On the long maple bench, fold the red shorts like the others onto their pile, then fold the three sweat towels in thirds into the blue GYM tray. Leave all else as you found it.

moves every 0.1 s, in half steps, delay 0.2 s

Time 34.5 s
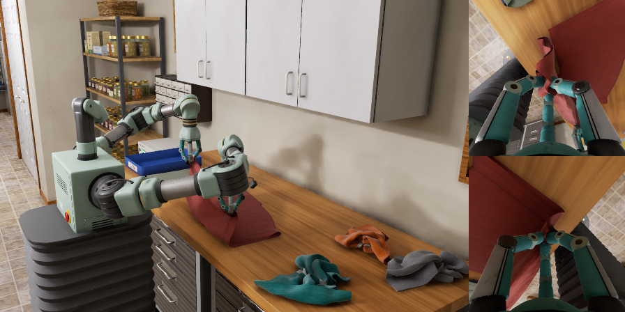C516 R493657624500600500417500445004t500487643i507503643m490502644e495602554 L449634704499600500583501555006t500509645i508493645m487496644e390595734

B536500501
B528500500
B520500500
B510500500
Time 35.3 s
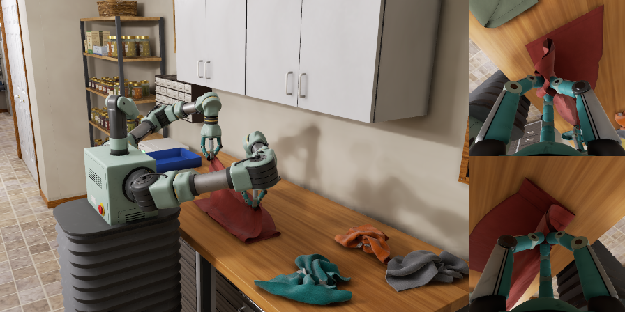C516 R515657638500600500417500445004t500487643i507503643m490502644e514601566 L471634718499600500583501555006t500509645i508493645m487496644e409595747

hold
hold
hold
hold
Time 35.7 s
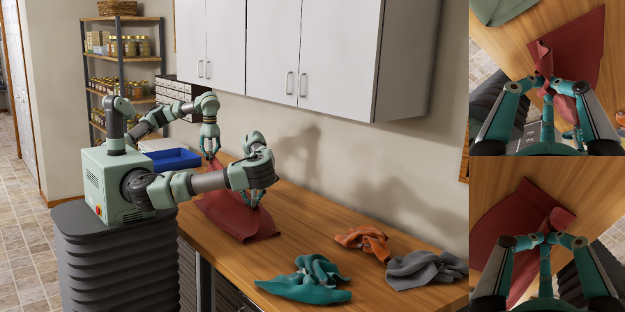C516 R514657637500600501417500445004t500487643i507503643m490502644e514601567 L470634718499600500583501555006t500509645i508493645m487496644e409595746

L493496497
hold
hold
hold
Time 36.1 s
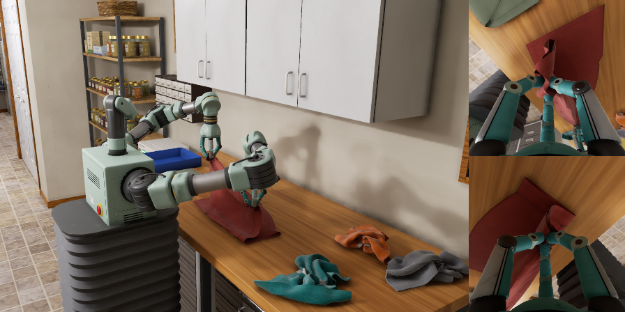C516 R514657638500600501417500445004t500487643i507503643m490502644e514601567 L470634718499600500583500555006t500509645i508493645m487496644e409595747

hold
R497498500
hold
hold
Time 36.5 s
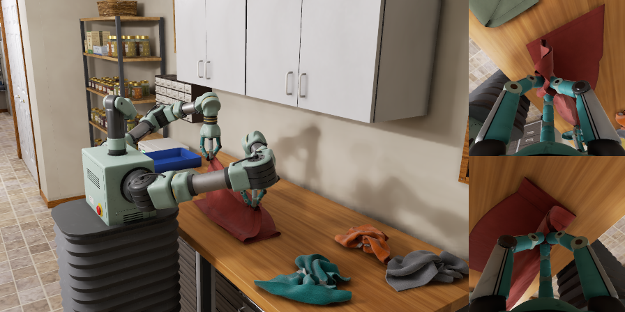C516 R514657638500600501417500445004t500487643i507503643m490502644e514601567 L470634718499600500583501555006t500509645i508493645m487496644e409595747

L497496500
hold
hold
hold
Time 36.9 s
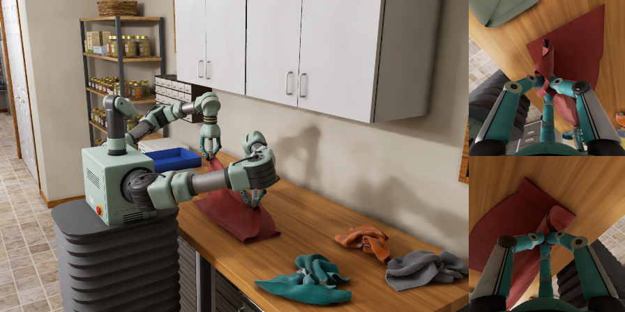C516 R514657638500600501417500445004t500487643i507503643m490502644e514601567 L470634718499600500583501555006t500509645i508493645m487496644e409595747

hold
hold
hold
R500502500498500501500 L504504502
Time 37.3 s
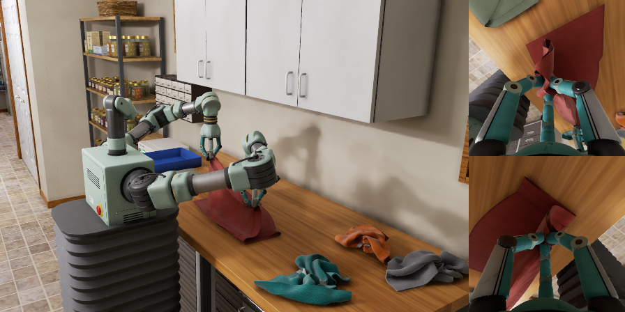C516 R514657638500600501417500445004t500487643i507503643m490502644e514601567 L470634718499600500583501555006t500509645i508493645m487496644e409595747

R501506502498500504500 L512510506
R504512502495500506500 L524520513498500501500
R505516504494500509500 L530526515
R505518504492500510500 L534530518498500501500
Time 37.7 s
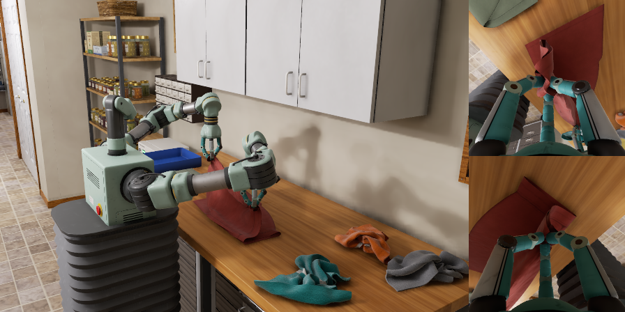C516 R514658638499600500417499445004t500487643i507503643m490502644e514602567 L471635718499600500583501555006t500509645i508493645m487496644e410596746

R505518504492500510500 L534532518
R505516504492500510500 L533532516498500501500
R505516504492500510500 L530532515
R507516503492500510500 L529534514
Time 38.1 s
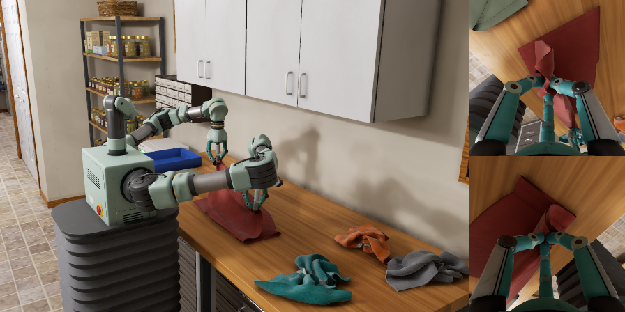C516 R515661639492600495417491445004t500488643i507503643m490502644e515603571 L478641722498600499583502555006t500509645i508493645m487496644e414599745

R506516505494500509500 L529536514501500502500
R506516505494500509500 L527536515500500503500
R505516504494500509500 L527538515
R507516503494500509500 L526538513
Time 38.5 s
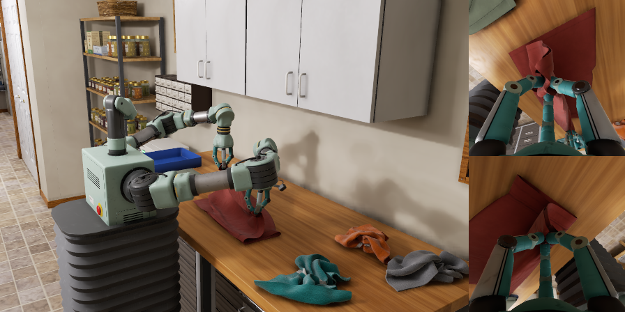C516 R517664639486599491418484446004t500488643i507503643m490502644e516605575 L483647724497600498583503555006t500509645i508493645m487496644e418603743

R505514504494500509500 L525540514500500500500
R506514505494500509500 L524540513498500501500
R506514505494500509500 L524540513
R508516504494500509500 L524540513498500501500
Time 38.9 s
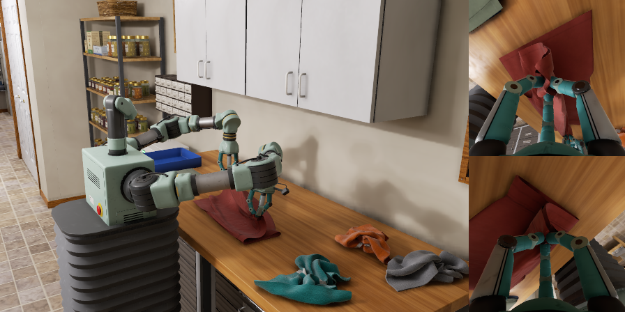C516 R518668640479597487419476447004t500488643i507503643m490502644e516607579 L490655727496600497583505555006t500509645i508493645m487496644e423607741

R508516504494500509500 L524540513
R508518504494500509500 L524540513
R508518504492500510500 L522540511500500500500
R508518504492500510500 L521542512
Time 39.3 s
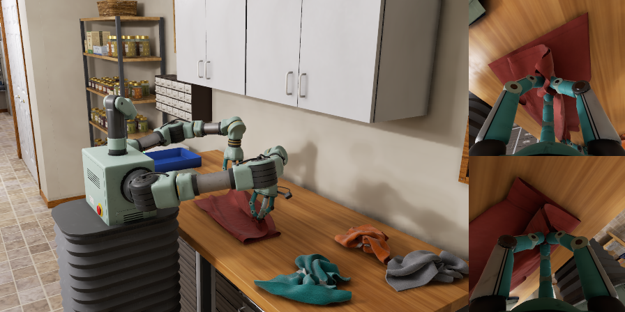C516 R520672641473595483421468448004t500488643i507503643m490502644e517608583 L495664730494600496583507555006t500509645i508493645m487496644e427611738

R509518506492500510500 L521542512
R510520508492500510500 L522542514498500501500
R509520506494500509500 L521540512
R508518504496500508500 L517532510
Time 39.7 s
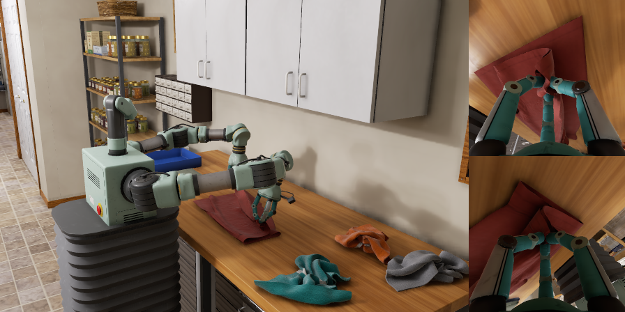C516 R522676642467592478423460450004t500488643i507503643m490502644e517610589 L499672733494600496583507555006t500509645i508493645m487496644e432616735

R505512504496500505500 L510524508
R501506502498500504500 L502512503
hold
hold
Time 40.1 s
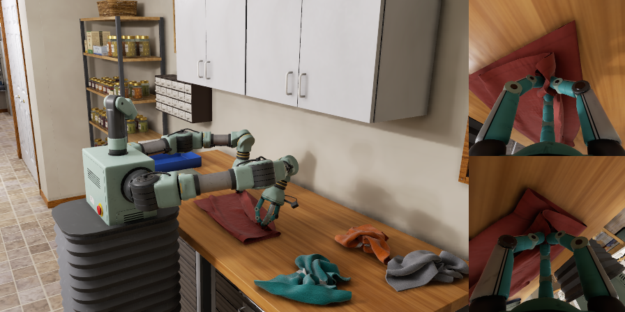C516 R524679644462589475426454451004t500488643i507503643m490502644e516613595 L504679735493600495583509554006t500509645i508493645m487496644e436620730

hold
R496498498 L494496499500498500500
R494494495503502498500 L489490495497496500500
R490488492509504499500 L482480491494496495500
